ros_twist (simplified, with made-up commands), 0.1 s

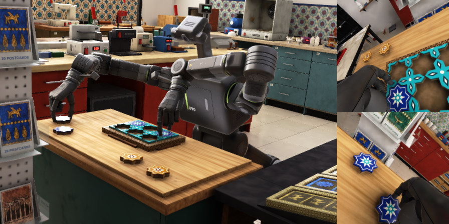R 639 -257 30, 0 0 -100, 100 4 0, 34, tips 15 12 124, 15 79 125, 6 44 74, -10 40 66, -22 39 60. L 461 121 53, 0 0 -100, -92 -39 0, 41, tips 14 -9 124, 15 -86 126, 6 -44 66, -10 -42 58, -22 -41 52. Base. Camera 1459 1096 489, -69 -67 -26, -71 70 7

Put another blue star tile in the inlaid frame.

right_twist: {linear: {x: -0.001, y: 0.008, z: 0.038}, angular: {x: 0.00, y: 0.00, z: 0.00}}
right_gripper: {position: 0.018}
right_thumb: {thumb_x: 0.001, thumb_y: 0.023, thumb_z: -0.011}
right_index: {index_x: 0.001, index_y: -0.023, index_z: -0.001}
right_middle: {middle_x: 0.000, middle_y: 0.000, middle_z: 0.000}
right_ring: {ring_x: 0.000, ring_y: 0.000, ring_z: 0.000}
right_little: {little_x: 0.000, little_y: 0.000, little_z: 0.000}
left_twist: {linear: {x: 0.000, y: 0.000, z: 0.053}, angular: {x: 0.00, y: 0.00, z: 0.00}}
left_gripper: {position: 0.043}
left_thumb: {thumb_x: 0.000, thumb_y: 0.000, thumb_z: 0.000}
left_index: {index_x: 0.000, index_y: 0.000, index_z: 0.000}
left_middle: {middle_x: 0.000, middle_y: 0.003, middle_z: 0.031}
left_ring: {ring_x: -0.009, ring_y: -0.013, ring_z: 0.026}
left_little: {little_x: -0.012, little_y: -0.014, little_z: -0.007}
cmd_vel: {linear: {x: 0.000, y: 0.000}, angular: {z: 0.00}}
